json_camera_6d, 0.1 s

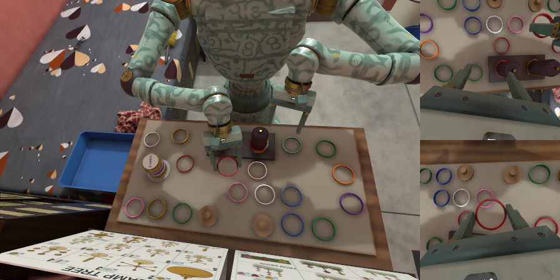R 54 78 710, 18 85 49, -98 18 5, 68. L 232 -45 699, -5 77 63, -92 -28 27, 78. Base. Camera 785, -12 -46 -88
{"right": {"position": [0.054, 0.078, 0.710], "rotation": [0.039, 0.489, -0.872, -0.983, 0.176, 0.055], "gripper": 0.068}, "left": {"position": [0.232, -0.045, 0.699], "rotation": [-0.388, 0.567, -0.727, -0.920, -0.282, 0.270], "gripper": 0.078}, "base": [0.000, 0.000, 0.000]}

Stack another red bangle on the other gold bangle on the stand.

{"right": {"position": [0.047, 0.025, 0.715], "rotation": [0.029, 0.500, -0.865, -0.986, 0.158, 0.058], "gripper": 0.063}, "left": {"position": [0.282, -0.034, 0.709], "rotation": [-0.424, 0.549, -0.720, -0.903, -0.318, 0.289], "gripper": 0.078}, "base": [0.000, 0.000, 0.000]}
